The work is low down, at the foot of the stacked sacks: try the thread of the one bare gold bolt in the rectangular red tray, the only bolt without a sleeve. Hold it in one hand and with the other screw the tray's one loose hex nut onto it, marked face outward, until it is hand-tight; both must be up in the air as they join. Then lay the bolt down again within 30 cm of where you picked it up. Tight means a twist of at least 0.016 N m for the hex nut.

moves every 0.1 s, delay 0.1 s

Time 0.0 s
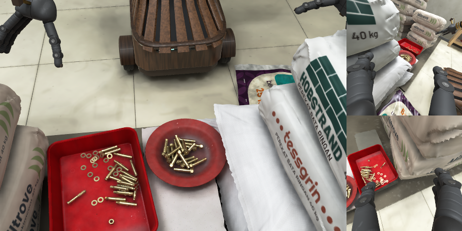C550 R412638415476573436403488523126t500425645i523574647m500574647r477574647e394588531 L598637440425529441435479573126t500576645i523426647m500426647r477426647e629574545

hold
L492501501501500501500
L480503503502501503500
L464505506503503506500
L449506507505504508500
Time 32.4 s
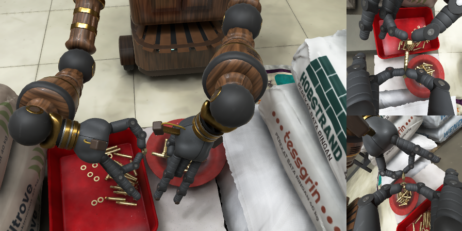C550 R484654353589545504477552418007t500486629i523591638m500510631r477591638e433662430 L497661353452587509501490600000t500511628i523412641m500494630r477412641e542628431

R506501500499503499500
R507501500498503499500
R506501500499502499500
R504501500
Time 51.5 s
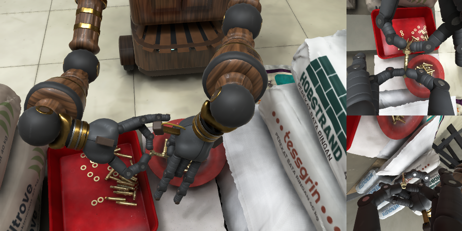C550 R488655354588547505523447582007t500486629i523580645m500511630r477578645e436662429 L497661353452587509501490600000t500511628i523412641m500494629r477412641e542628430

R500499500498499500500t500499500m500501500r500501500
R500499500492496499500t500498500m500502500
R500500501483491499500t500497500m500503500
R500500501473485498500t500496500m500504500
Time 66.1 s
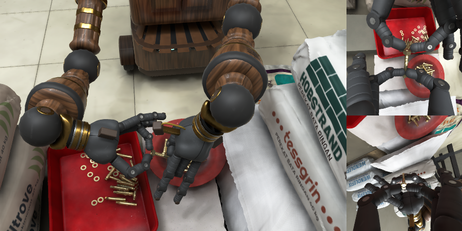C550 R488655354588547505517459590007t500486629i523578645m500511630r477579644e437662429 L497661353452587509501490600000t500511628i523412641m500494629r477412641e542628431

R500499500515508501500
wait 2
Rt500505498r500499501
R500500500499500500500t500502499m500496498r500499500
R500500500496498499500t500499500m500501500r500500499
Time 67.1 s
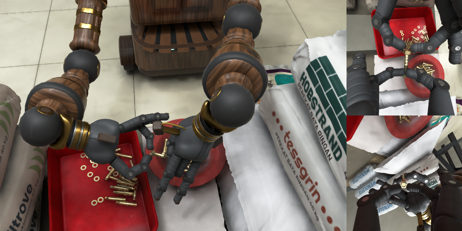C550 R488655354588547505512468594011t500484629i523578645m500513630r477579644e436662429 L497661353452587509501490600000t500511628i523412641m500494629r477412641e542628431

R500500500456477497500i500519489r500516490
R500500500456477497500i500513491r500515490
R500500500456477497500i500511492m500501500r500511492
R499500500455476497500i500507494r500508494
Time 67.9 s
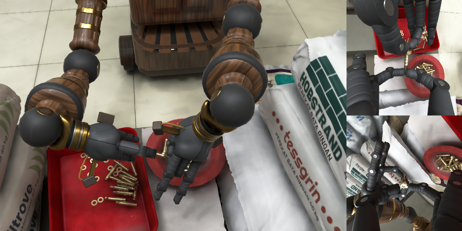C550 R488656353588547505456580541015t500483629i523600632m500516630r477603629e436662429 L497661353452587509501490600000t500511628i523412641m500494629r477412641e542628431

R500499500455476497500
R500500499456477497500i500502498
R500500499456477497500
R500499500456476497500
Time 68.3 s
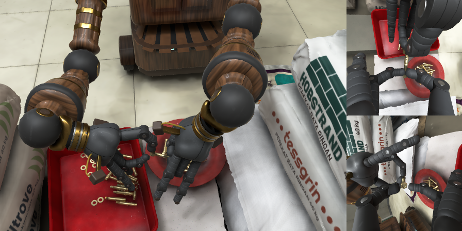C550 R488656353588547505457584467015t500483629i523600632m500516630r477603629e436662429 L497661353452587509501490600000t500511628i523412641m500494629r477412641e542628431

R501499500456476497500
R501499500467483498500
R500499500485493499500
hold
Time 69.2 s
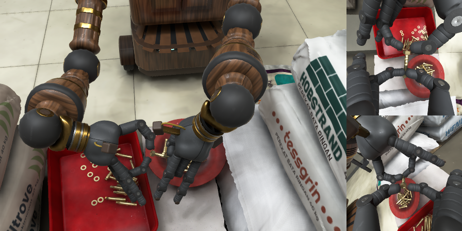C550 R488655353588547505477553418011t500485629i523599632m500514630r477603629e437661429 L497661353452587509501490600000t500511628i523412641m500494629r477412641e542628431

R500499500502501500500t500499500m500499500
R500500500506503501500t500501499i500502498m500497498r500498501
R500500500512506501500t500502498i500499501m500496497r500495504
R500500501523512501500t500504498i500497503m500494497r500494505
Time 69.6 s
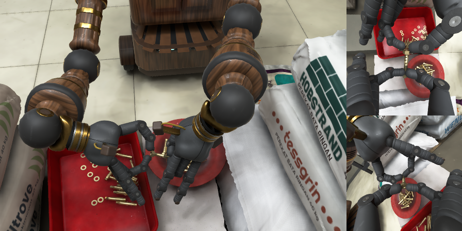C550 R488655353588547505473558423007t500486629i523599633m500511630r477601630e437661429 L497661353452587509501490600000t500511628i523412641m500494629r477412641e542628431

R500500501536519502500i500495504r500494505
R500500501543523503500t500505498i500495504m500493497r500494505
R500499501544524503500i500495504r500494505
R500499501545524503500i500495503m500492496r500493505
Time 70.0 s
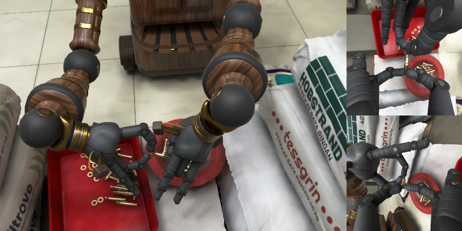C550 R488656353588547505455587483007t500486629i523593637m500511630r477594637e436662429 L497661353452587509501490600000t500511628i523412641m500494629r477412641e542628431

R500499501545524503500r500494504
R500499501545524503500
R500500501545524503500i500495503r500497502
R500499501545524503500t500505497i500493504r500497502
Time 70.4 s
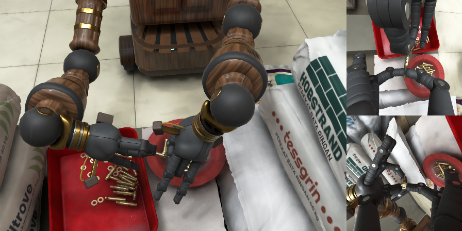C550 R488656353588547505459571557007t500486629i523588640m500511630r477588641e436662429 L497661353452587509501490600000t500511628i523412641m500494629r477412641e542628431

R501499500545524503500
R501499500545524503500
R501499501545524502500i500497501
R501499501545524502500
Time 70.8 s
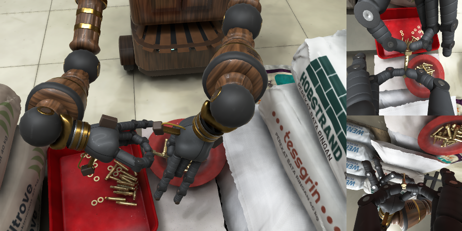C550 R488655354588547505487515598007t500486629i523582643m500511630r477585642e436662429 L497661353452587509501490600000t500511628i523412641m500494629r477412641e542628431

R501499500546524503500i500497501
R501498500546524503500i500497501
R501499500539521503500
R500499500522512501500
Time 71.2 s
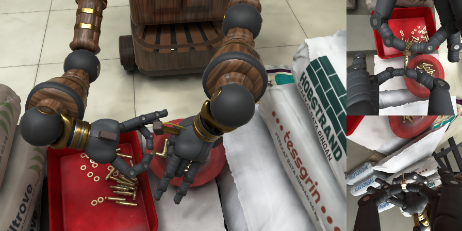C550 R489655354588547505521453586007t500486629i523578645m500511630r477585642e437662429 L497661353452587509501490600000t500511628i523412641m500494629r477412641e542628431

R500499500507503500500
R500500500501500500500
hold
Rt500503498m500495497
R500499500498499500500t500501500m500499500
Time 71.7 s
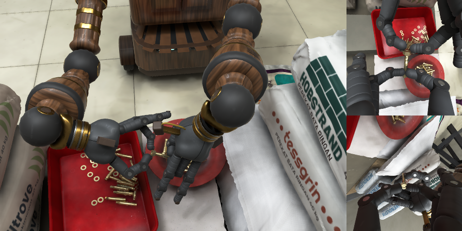C550 R489655354588547505523447582007t500486629i523578645m500511630r477585642e437662429 L497661353452587509501490600000t500511628i523412641m500494629r477412641e542628431

R500499500495497500500t500499500m500501500
R500500500487493499500t500497500m500503500
R500500500477488498500t500496500m500504500
R500500501467483498500
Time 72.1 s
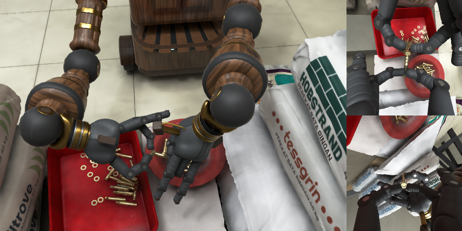C550 R489655354588547505519455588008t500486629i523578645m500512630r477585642e437662429 L497661353452587509501490600000t500511628i523412641m500494629r477412641e542628431

R500500501459479498500i500510495r500507495
R500500500456477497500i500514492m500501500r500509494
R500500500456476497500i500514492m500501500r500510493
R499500500456476497500i500513492r500509493
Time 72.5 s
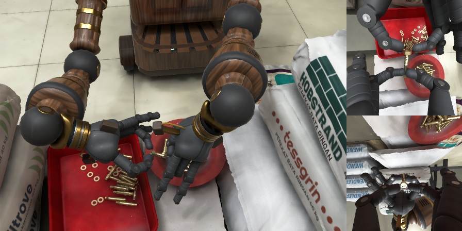C550 R489655354588547505485519597015t500483629i523588640m500515630r477592638e436662429 L497661353452587509501490600000t500511628i523412641m500494629r477412641e542628431

R500500500455476497500i500510493r500507494
R500500499455477497500i500508493r500507494
R500499499456477497500
R499499500456476497500
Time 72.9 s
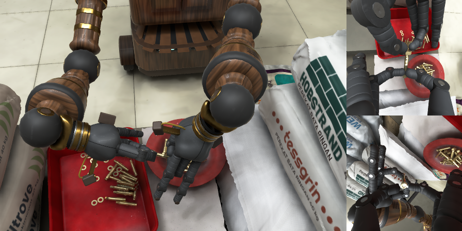C550 R488656353588547505458573554015t500482629i523598633m500516631r477601631e436662429 L497661353452587509501490600000t500511628i523412641m500494629r477412641e542628431

R500500500455476497500
R500500499455477497500i500504496
R500500499456477497500
R500499500456477498500
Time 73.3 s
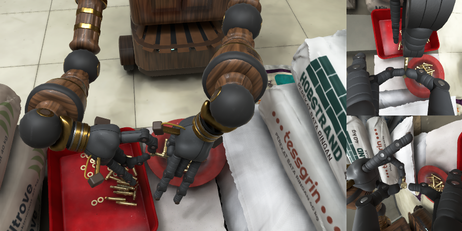C550 R488656353588547505455587481015t500482629i523598634m500516631r477602630e436662429 L497661353452587509501490600000t500511628i523412641m500494629r477412641e542628431

R500499500455477497500
R501499500457477497500
R500500500471484498500i500504496
R500499500488493499500
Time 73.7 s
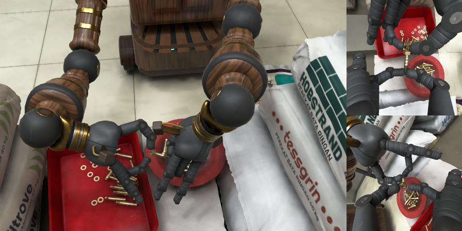C550 R488655353588547505475557422015t500482629i523597634m500516631r477602629e437661429 L497661353452587509501490600000t500511628i523412641m500494629r477412641e542628431

hold
hold
R500499500501501501500t500502500i500505495m500498500
Rt500505500m500495500
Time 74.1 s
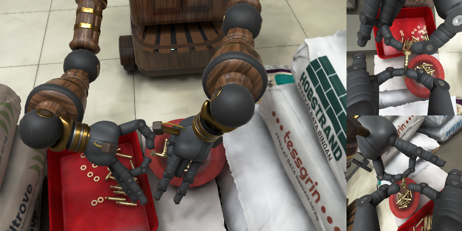C550 R488655353588547506477553418015t500482629i523597634m500516631r477602629e437661429 L497661353452587509501490600000t500511628i523412641m500494629r477412641e542628431

R500499500502501500500
R500500500503502500500t500504500m500496500
R500500500508505500500t500500499m500498499
R500500500515508501500t500502498i500503497m500495497r500497503
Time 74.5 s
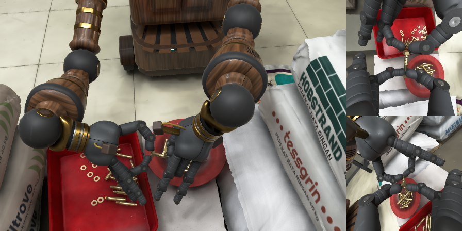C550 R488655353588547505476555420007t500486629i523597634m500512631r477602629e437661429 L497661353452587509501490600000t500511628i523412641m500494629r477412641e542628431

R500500501528515502500t500504497i500499501m500493495r500494505
R500500501539521503500i500496503m500493496
R500500501544523503500i500495504m500492496r500494505
R500499501545524503500i500495504r500494505
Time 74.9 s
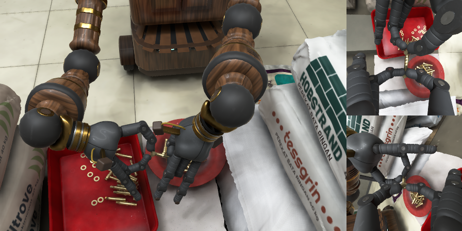C550 R488656353588547505458583463007t500486629i523594636m500511630r477597634e437662429 L497661353452587509501490600000t500511628i523412641m500494629r477412641e542628431

R500499501545524503500i500495503r500493505
R500500501545524503500t500505497i500497502
R500499501545524503500i500497502
R500499501545524503500i500496503r500496503
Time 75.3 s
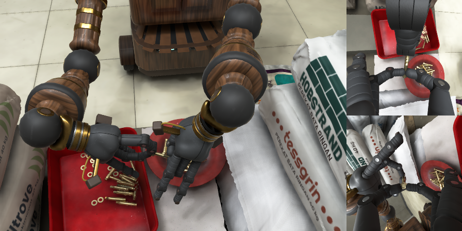C550 R488656353588547505453584529007t500486629i523589640m500511630r477590639e436662429 L497661353452587509501490600000t500511628i523412641m500494629r477412641e542628431

R501499501545524503500i500497502r500495503
R501499500545524503500i500499500r500496502
R501499500545524503500i500501499r500499500
R501499501545524503500r500499501
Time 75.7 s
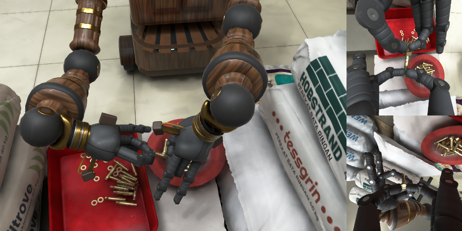C550 R488655354588547505477533592007t500486629i523585643m500511630r477585642e437662429 L497661353452587509501490600000t500511628i523412641m500494629r477412641e542628431

R501499501545524503500r500496502
R501499500545524503500i500505497r500497501
R501498500545524503500r500501499
R500499500533518502500r500499500
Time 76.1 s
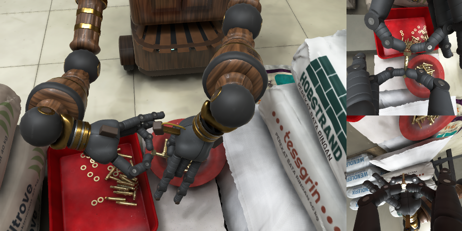C550 R489655354588547505512466593007t500486629i523585642m500511630r477582644e437662429 L497661353452587509501490600000t500511628i523412641m500494629r477412641e542628431

R500499500515508501500r500497501
R500500500504502500500
Rr500496502
Rm500493496
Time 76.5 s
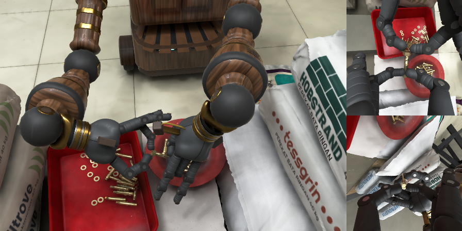C550 R489655354588547505523447582007t500486629i523589640m500511630r477580644e437662429 L497661353452587509501490600000t500511628i523412641m500494629r477412641e542628430

R500499500499500500500t500502499m500496498r500499500
R500499500498499500500t500499500m500500501r500502499
R500499500492496499500t500498500m500502500r500502499
R501500500483491499500t500497500m500503500
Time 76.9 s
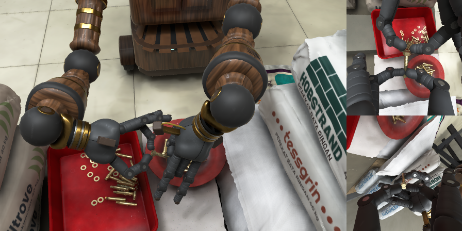C550 R489655354588547505523448582007t500486629i523589640m500511630r477579645e437662429 L497661353452587509501490600000t500511628i523412641m500494629r477412641e542628430

R500500500473485499500t500496500m500504500
R500500500463480498500t500498500i500506496m500504500r500510495
R499500500457478497500r500515491
R499500501456477497500i500511491r500515491
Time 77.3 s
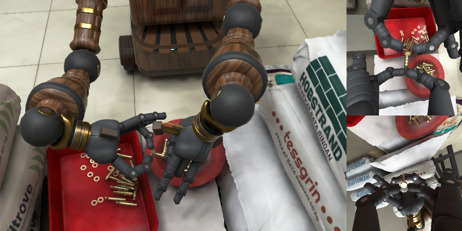C550 R489655354588547505498492600014t500483629i523591639m500515631r477585642e437662429 L497661353452587509501490600000t500511628i523412641m500494629r477412641e542628431

R500500500456476497500i500508493r500512491
R500500500456476497500i500507494r500509493
R500500500455476497500i500506495
R500500500455477497500i500506495
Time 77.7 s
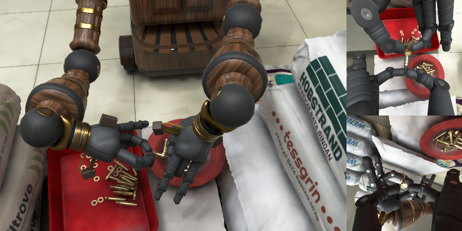C550 R488656354588547505466554577016t500483629i523596635m500516631r477598633e437662429 L497661353452587509501490600000t500511628i523412641m500494629r477412641e542628431

R500500499456477497500i500506495r500503497
R500499499456476497500
R500499500455476497500i500503497r500502498
R500500500455477497500r500504497
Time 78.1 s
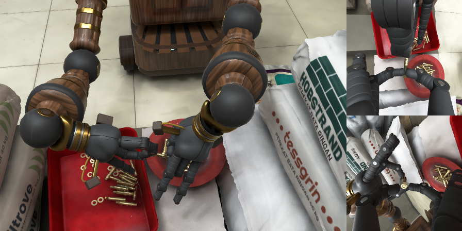C550 R488656353588547506453587512016t500483629i523601630m500516631r477600632e437662429 L497661353452587509501490600000t500511628i523412641m500494629r477412641e542628431

R500500499456477497500
R500499499456476497500i500503497r500502498
R500499500456476497500i500503497
R500499500461480498500
